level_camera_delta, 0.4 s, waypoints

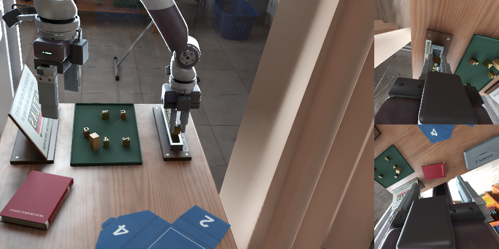R -185 397 668, 0 100 0, -13 0 -99, 94. L 45 628 959, 0 100 0, -98 0 -19, 20. Base. Camera 1485, 6 54 84, 99 -12 0

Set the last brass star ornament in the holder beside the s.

R500500500 L500504501500499500480 B500500500
